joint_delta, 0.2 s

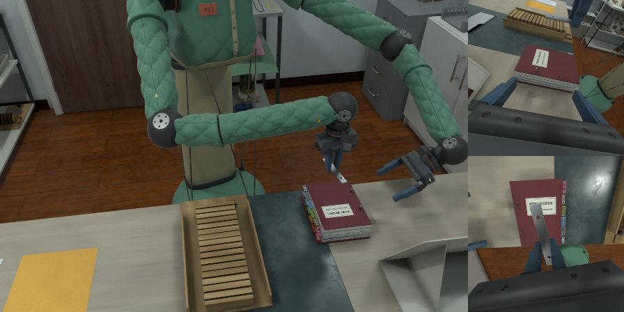R joints 61 13 -70 88 61 -101 73, 772 123 194, -1 0 -100, -8 -100 0, 17. L joints 58 44 -71 67 129 -78 82, 857 283 127, -23 -81 -54, -96 27 0, 110. Torso joints 778. Base. Camera 1575 -504 1012, -74 28 -62, 38 92 -3

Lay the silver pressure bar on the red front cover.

R489454494427465528553483 T501 B500500500
